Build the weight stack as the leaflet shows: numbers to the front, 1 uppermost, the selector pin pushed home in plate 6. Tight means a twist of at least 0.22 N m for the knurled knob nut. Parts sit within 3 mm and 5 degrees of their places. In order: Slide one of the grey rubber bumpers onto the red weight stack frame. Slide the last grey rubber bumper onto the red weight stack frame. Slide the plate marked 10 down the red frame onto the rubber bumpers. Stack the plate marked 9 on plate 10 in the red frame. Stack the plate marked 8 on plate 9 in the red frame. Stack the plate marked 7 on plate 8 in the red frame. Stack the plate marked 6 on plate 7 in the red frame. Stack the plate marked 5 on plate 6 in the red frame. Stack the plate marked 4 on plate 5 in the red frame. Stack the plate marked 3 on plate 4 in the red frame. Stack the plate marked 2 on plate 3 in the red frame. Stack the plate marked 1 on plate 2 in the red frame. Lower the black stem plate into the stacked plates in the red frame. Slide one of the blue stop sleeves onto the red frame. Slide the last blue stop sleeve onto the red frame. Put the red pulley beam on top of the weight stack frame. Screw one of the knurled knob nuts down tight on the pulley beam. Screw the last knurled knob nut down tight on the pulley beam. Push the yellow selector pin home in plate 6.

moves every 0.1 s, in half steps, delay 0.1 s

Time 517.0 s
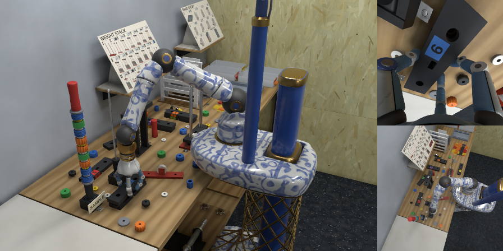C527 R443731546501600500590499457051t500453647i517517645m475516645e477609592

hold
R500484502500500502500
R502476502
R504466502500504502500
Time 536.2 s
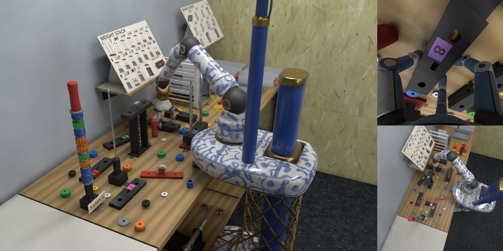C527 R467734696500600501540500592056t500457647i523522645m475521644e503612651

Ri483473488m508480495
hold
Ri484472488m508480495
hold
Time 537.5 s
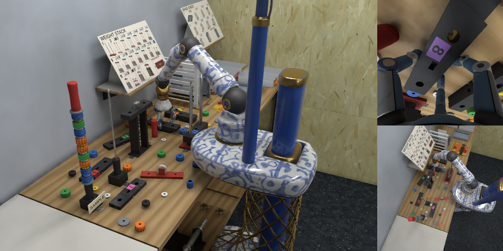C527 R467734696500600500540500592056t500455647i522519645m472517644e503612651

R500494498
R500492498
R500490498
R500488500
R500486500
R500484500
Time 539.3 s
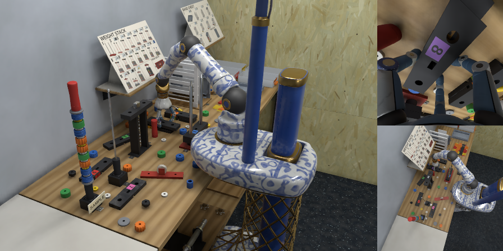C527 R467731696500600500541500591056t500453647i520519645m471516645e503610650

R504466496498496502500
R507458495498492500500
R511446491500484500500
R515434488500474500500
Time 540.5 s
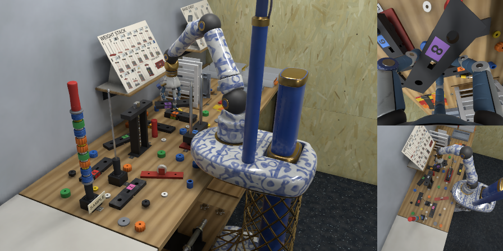C527 R479696686499600502470498595056t500453647i520519645m471516645e525583634

R525408477498450498500
R520408480498458498500
R514408485498466498500
R507410489498474498500
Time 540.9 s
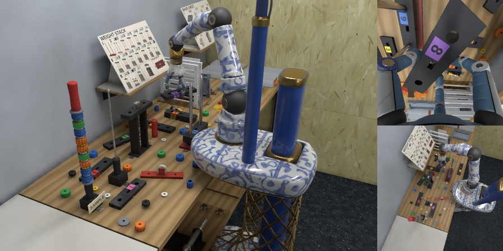C527 R486676680499600502432498574056t500453647i520518645m471515645e534576623

R503410492498480498500
R503410492500482498500
R509414489500482498500
R516422482500482498500
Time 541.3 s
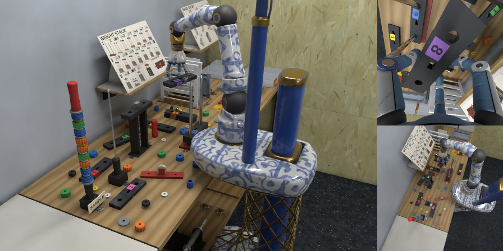C527 R487659678499600502421498561056t500452647i520518645m471515645e538573616

R529434473498482498500
R540446464498482498500
R549462459500484498500
R551474457500486498500
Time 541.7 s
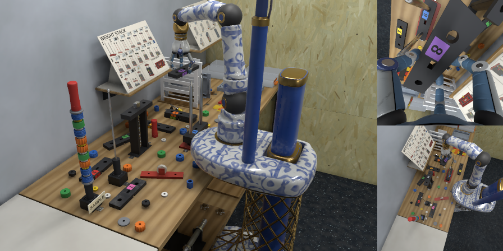C527 R493646673499600502413499550056t500453647i520518645m471515645e542570607

R551490457498488498500
R549500461498490498500
R540504468498492498500
R531504477500494498500
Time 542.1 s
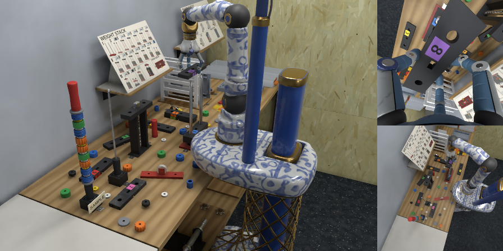C527 R503644664499600502409498541056t500453647i520518645m471515645e547569595

R517502488
R507500495
R502498498498500498500
hold
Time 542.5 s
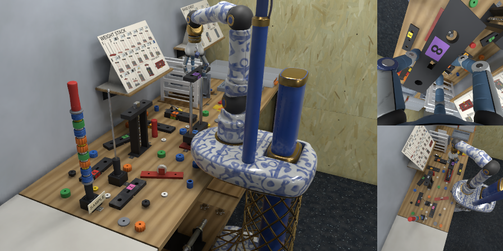C527 R507646661499600502408498539056t500453647i520518645m471515645e549569590

hold
hold
R498494500
R498498502
R498502502
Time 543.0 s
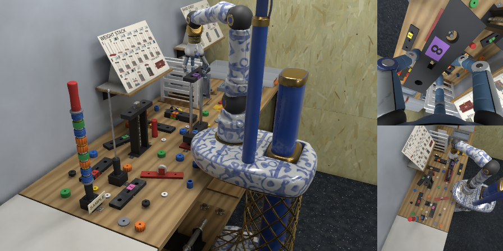C527 R507647661499600502408499539056t500453647i520518645m471515645e549569591

R498508502
R498514502
R498518502
R500518502
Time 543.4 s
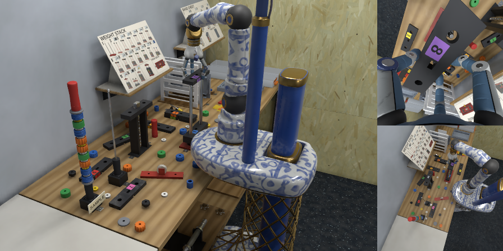C527 R506651662499600502408499539056t500453647i520518645m471515645e548569592

R500516500
R502512500
R502508498i493474491m504483495
R500502500
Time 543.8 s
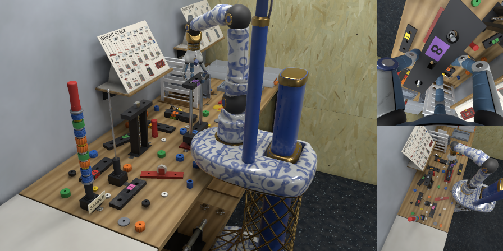C527 R506656662499600501408499539056t500453647i520518645m471515645e548569594

R500500500
hold
hold
hold
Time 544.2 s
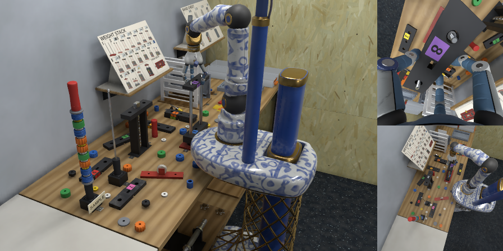C527 R506657662499600502408499539056t500453647i521518645m471515645e547569594

R500502498500500500500
R500516498
R502534500498500500500
R502546502496500502500
R502562502
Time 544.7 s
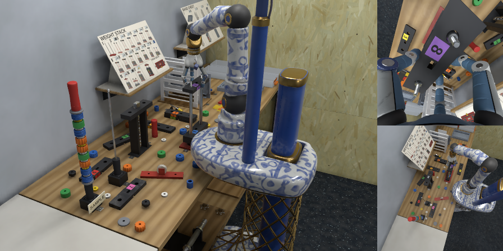C527 R506662662499600501408498539056t500453647i521518645m471515645e547569596

R502572500498502500500
R500578500
R500578500
R500578500500500500500
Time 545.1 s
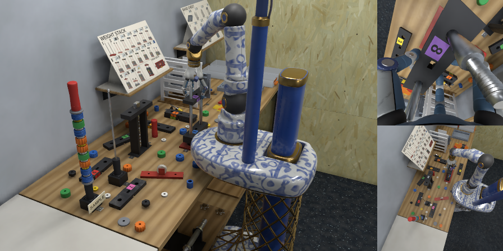C527 R506678662498600499408498539056t500452647i521518645m471515645e544570605

R500578500e485514563
R500578500e484518567
R500576502e479524566
R500574502e473528561
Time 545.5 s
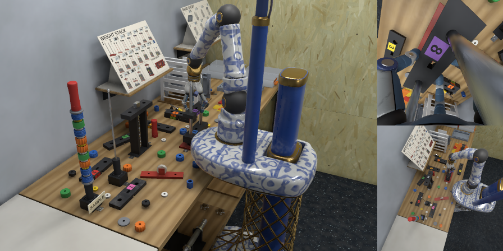C527 R506697662498600499408498540056t500452647i521517645m471515645e540573618

R500568500e472532555
R502562502
R502550502
R500534502
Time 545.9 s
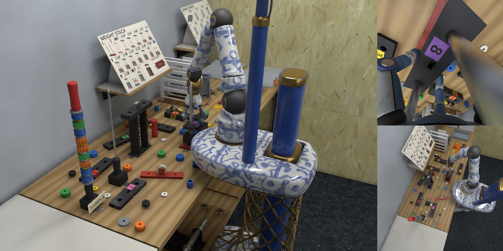C527 R506711662498600499408498539056t500452647i521517645m471515645e534579631

R502524502
R502512502
R500504500
R500498500
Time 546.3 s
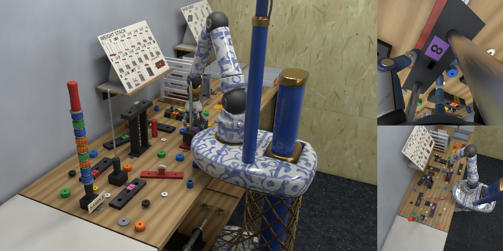C527 R507720662498600499408498540056t500452647i522517646m472515645e531583637

hold
hold
R500502500500500500500t500518497i495488496m503495499
Rt500501500i499500500m501500500
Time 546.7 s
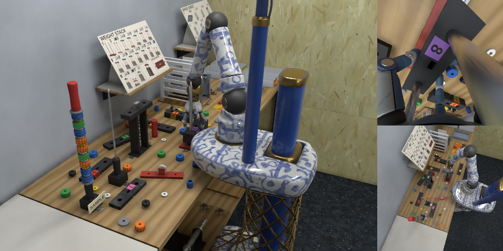C527 R507720662498600500408498540056t500452647i522517646m472515645e530583636

Rt500499500i501500500m499500500
Rt500499500i502500500m498500500
Rt500499500i503500500m497500500
Rt500498500m496500500
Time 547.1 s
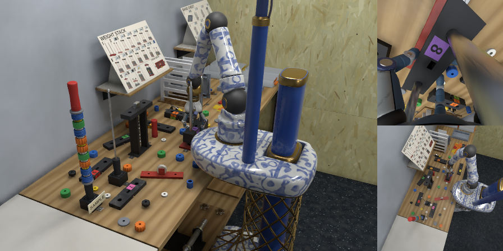C527 R506720662498600500408498540060t500449647i523519646m471517645e530583636

Rt500492500i514505500m486507501
Ri522508500m485509501
Rt500497500i519506500m490507501
Rt500502500i509503500
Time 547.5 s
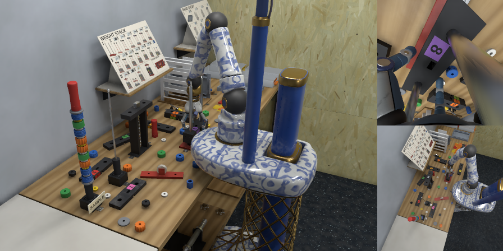C527 R506720662498600500408498539085t500442647i539524646m458523646e530583637

Rt500504500
Rt500504500
Rt500504500
Rt500504500i500499501
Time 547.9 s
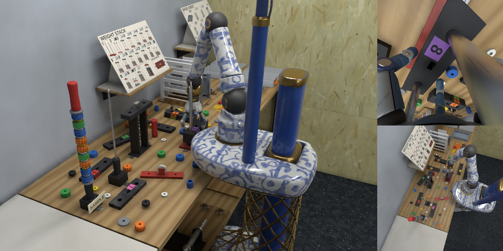C527 R506720662498600500408498539087t500446647i544526646m457525646e530583637

hold
R502496500t500495499i506503500m494504500
R502492500t500488500i511506500m489507501
R502480498t500484500i514508500m486508501
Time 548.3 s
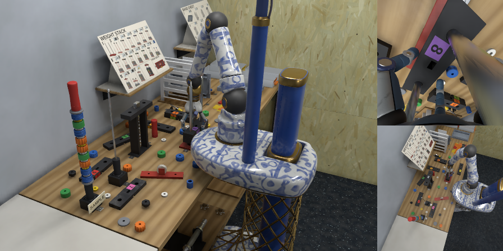C527 R507720662498600500408498540092t500446647i547527647m454527646e530583636

R502462498m490506500
R502438498
R502414498
R502392498
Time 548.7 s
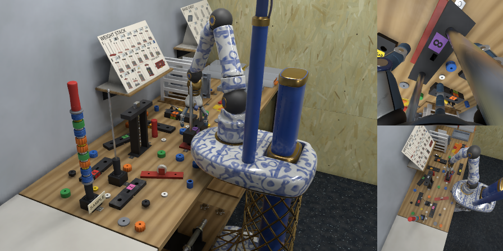C527 R507712662498600500408498540118t500432647i558533647m442533647e534578630

R502376498
R502368498
R502366498
R500370496
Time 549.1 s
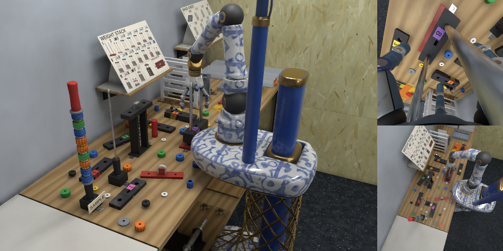C527 R507684662498600500408498540120t500432647i559534647m442534647e543570610

R501374490498498500500
R497394472498490498500
R492426449500478498500
R480466425500462500500
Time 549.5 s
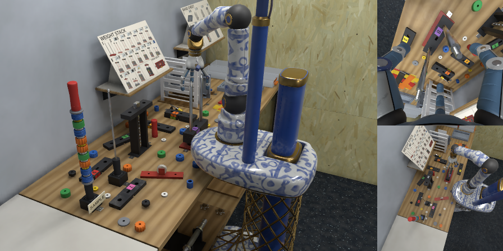C527 R507660658498600500406498535120t500432647i559534647m441534647e547569593

R469502402500446500500
R460528389500432498500e518508446
R457540382500424498500
R453544382498420500500
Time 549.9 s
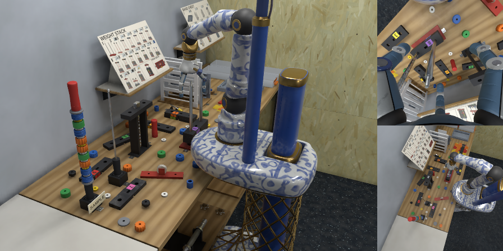C527 R500661637499600501400499494120t500432647i559534647m442534647e552570580

R453544382498420500500
R453544382500420500500
R453544380500420500500
R453544382498422500500
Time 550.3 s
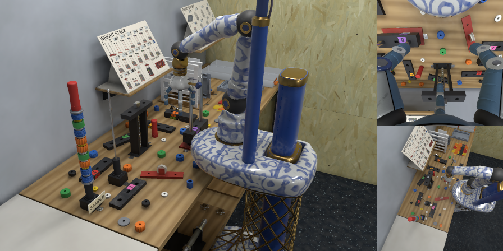C527 R490670612499600501420500440120t500432647i559534647m442534647e556570577

R453544382498420500500
R451544382498420500500
R451544382498420500500
R449546384498420502500
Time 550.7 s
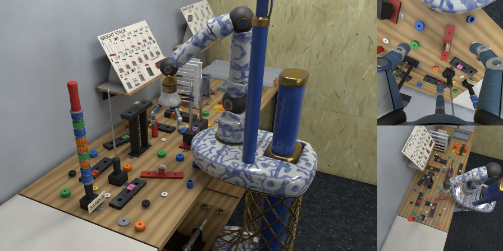C527 R481679587500600501466501406120t500432647i559534647m442534647e549569586

R446550385498420502500
R441556395498422502500
R434564408498422500500
R426574421498420500500
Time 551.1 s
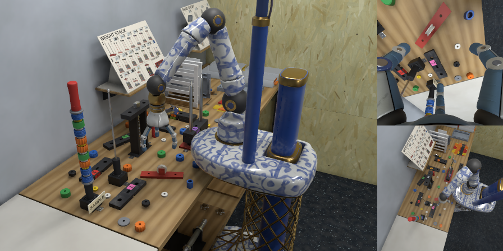C527 R469690565500600501523501403120t500432647i559534647m442534647e524573599

R421582433498420502500
R420588443498422502500
R423590449498426502500
R432588458500438502500
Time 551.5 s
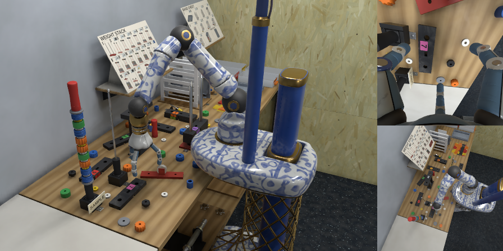C527 R454707551501600500572500431120t500432647i559534647m442534647e495589601

R449584468500452502500
R468572480500470502500
R483554492498486504500
R494534497
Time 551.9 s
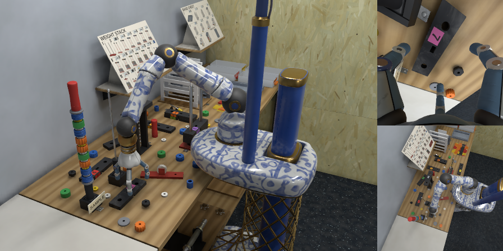C527 R445722546501600501589499455120t500432647i559534647m442534647e479606597

R500514500500498502500
hold
hold
R500500500
hold
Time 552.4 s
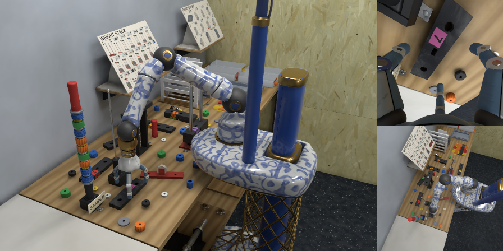C527 R444726545500600500590500457120t500432647i559534647m442534647e478609596

hold
R500500500
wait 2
R498508502t500507500i496498500m504497500
R495516506500502500500t500513500i491495500m509494500
R493524505t500512500i491495500m510494500
R493532505500502500500i491495500m510494500
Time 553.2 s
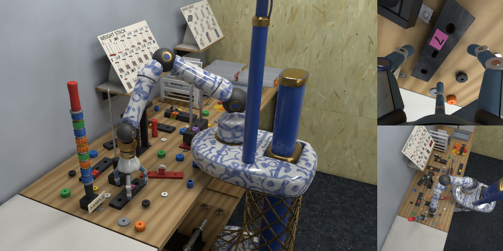C527 R443729546500600500590500456104t500441647i553530647m447530647e477610596

R496536504t500503500i491495500m510494500
R498534504t500503500i490495500m510494500
R500526502t500505500i490494500m510494500
R500518500t500507500i490494500m511494500
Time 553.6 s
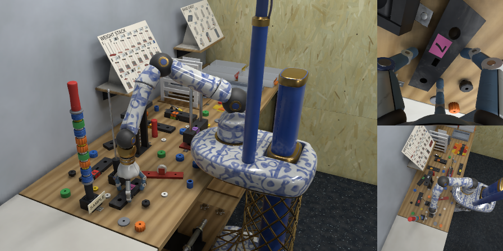C527 R442736547500600500590500456083t500447647i542525647m459524647e474615595

Rt500508500i490494500m498501500
R498504502t500511500i489494500
R496504502t500512500i489493500
R496506502t500499500i490492500
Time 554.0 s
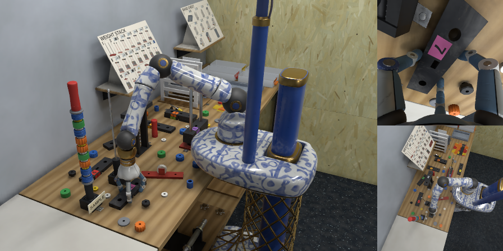C527 R443737547500600501590500456074t500456647i537523647m460524647e474616595

R496506500i489491499
hold
R494506499i489491499
hold
Ri489491499
Ri489490499
Ri488490499
hold
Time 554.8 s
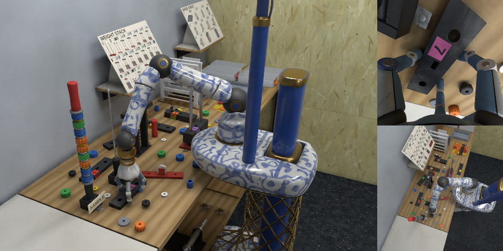C527 R443737547501600501590499456075t500454647i535523648m458524647e474616595

Rt500501500i497495499m501499500
Rt500511498i487489495m513492498
Rt500521495i476483489m525486493
Rt500527492i468479484m531482489
Ri474479487m523483492
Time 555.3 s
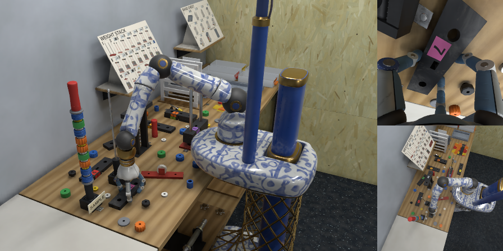C527 R442738547501600501590500456060t500456646i525521645m470522645e474616595

Rt500528492i482477490m514481494
Ri487476491m508481495
R498500500i488475491m508480495
Ri482479489m516483492
hold
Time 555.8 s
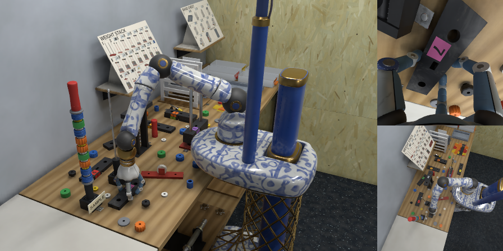C527 R442738547500600501590501456052t500456646i518521644m476521644e474616594

hold
hold
Ri485479489m512483493
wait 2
R500498500
R500496500i486478490
R500494500
R500490500
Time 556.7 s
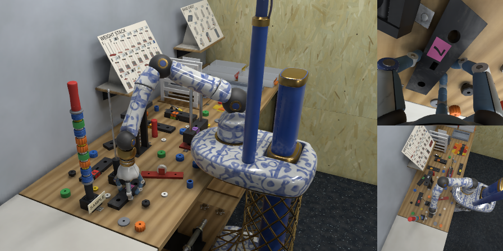C527 R442738547500600501590501456050t500456646i516521643m479521644e474616594

R500490500
R500488500i487477489m511482493
R500486500
hold
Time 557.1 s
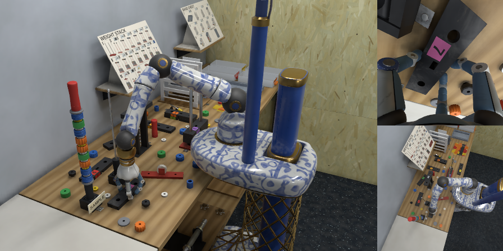C527 R442737547500600500590500456050t500456647i516521644m480520643e474616595

R500490500
R500490500
Ri488477489m510483493
hold
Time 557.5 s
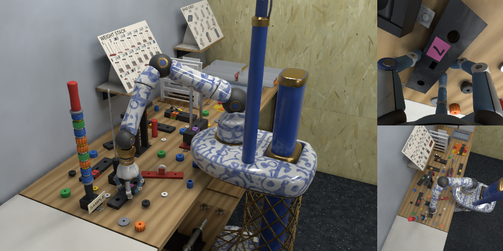C527 R442736547500600500590500456049t500455647i515520643m480519644e474615595

Ri489476490
hold
R502486500e503494508
R502476500
R504466504500504502500
R509450507500508502500
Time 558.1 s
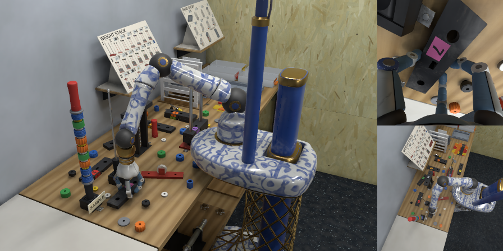C527 R442735547500600500590500456049t500455647i515519643m480519643e474615596

R517438514500514500500i490476490m509483494
R526430519500522500500
R535424528500530500500
R544414535500538500500
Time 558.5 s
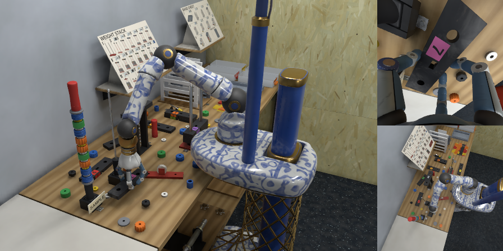C527 R445724550500600500585500447049t500454647i516519643m480519644e480606599

R553410544500548500500
R563410551502556500500
R568410554502560500500
R572408556502564500500t500531491i491475490m507483494
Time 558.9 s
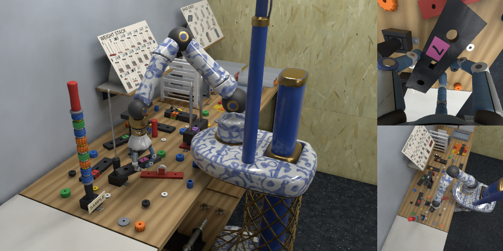C527 R455707558500600500562500422049t500454647i516519643m480518644e496589604

R572410558502564498500
R570410560502564498500
R565410566502566498500
R563410569502566498500
